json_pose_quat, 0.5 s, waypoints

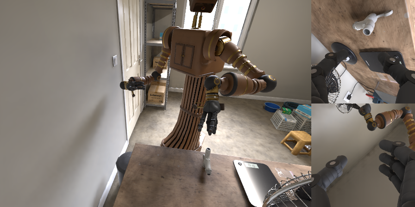R 504 -82 1069, -8 97 24, -100 -8 -1, 52, tips 0 -36 145, 23 34 147, 0 34 147, -23 34 146. L 478 531 1059, 35 44 -83, -89 -13 -44, 48, tips 0 34 145, 23 -103 129, 0 -32 147, -23 -101 131. Camera 1022 770 1491, -55 -68 -49, -79 61 4
{"right": {"position": [0.504, -0.082, 1.069], "rotation": [0.537, -0.454, 0.414, 0.578], "gripper": 0.052, "thumb": [0.000, -0.036, 0.145], "index": [0.023, 0.034, 0.147], "middle": [0.000, 0.034, 0.147], "ring": [-0.023, 0.034, 0.146]}, "left": {"position": [0.478, 0.531, 1.059], "rotation": [0.295, -0.752, 0.590, 0.000], "gripper": 0.048, "thumb": [0.000, 0.034, 0.145], "index": [0.023, -0.103, 0.129], "middle": [0.000, -0.032, 0.147], "ring": [-0.023, -0.101, 0.131]}}

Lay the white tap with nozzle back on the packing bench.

{"done": true}
